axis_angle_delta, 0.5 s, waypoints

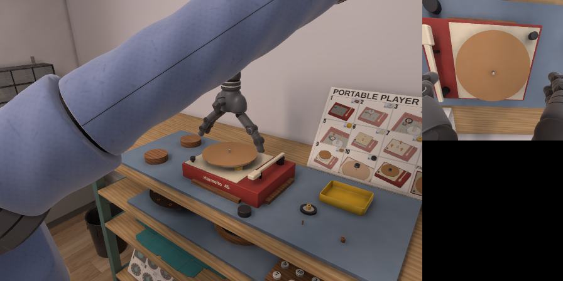R 735 -125 129, 0 2 -100, 2 100 2, 152, tips 0 -115 159, 15 116 162, -15 116 161. Base. Camera 29 -657 506, 69 61 -39, 65 -76 -3

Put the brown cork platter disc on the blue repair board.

position: 0.0 0.1 -1.7; thumb: 0.0 0.2 0.3; index: 0.0 -0.4 0.2; middle: 0.0 -0.4 0.2
base: 0.0 0.0 0.0
